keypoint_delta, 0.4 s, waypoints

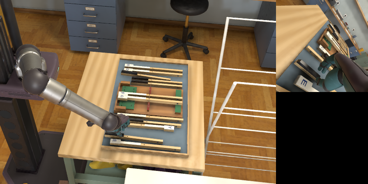R -55 1396 1086, 21 98 -3, 13 0 99, 18, tips 16 30 124, 23 63 125, 6 63 125, -10 41 66, -21 39 60. Base. Camera 1456, 1 72 70, 100 -2 0

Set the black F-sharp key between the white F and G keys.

R500519501499500494501500503t500500500i500500500m500500500r500500500l500500500
